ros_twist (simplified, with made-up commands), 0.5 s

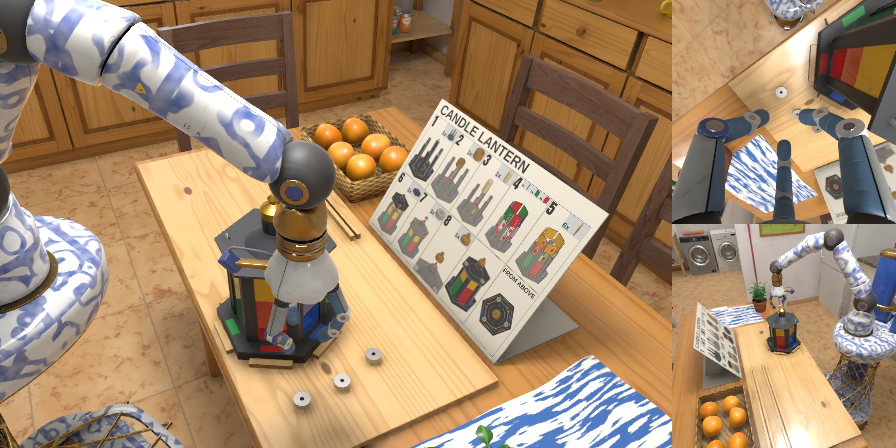R 250 -452 169, 0 1 -100, 100 6 0, 40, tips 0 -28 146, 24 14 147, -24 14 146. Base. Camera -147 -806 763, 63 48 -61, 62 -78 3

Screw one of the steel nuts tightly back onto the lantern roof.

twist: {linear: {x: -0.005, y: -0.003, z: -0.194}, angular: {x: 0.01, y: -0.01, z: 0.54}}
gripper: {position: 0.040}
thumb: {thumb_x: 0.000, thumb_y: 0.000, thumb_z: 0.000}
index: {index_x: 0.000, index_y: 0.000, index_z: 0.000}
middle: {middle_x: 0.000, middle_y: 0.000, middle_z: 0.000}
cmd_vel: {linear: {x: 0.000, y: 0.000}, angular: {z: 0.000}}
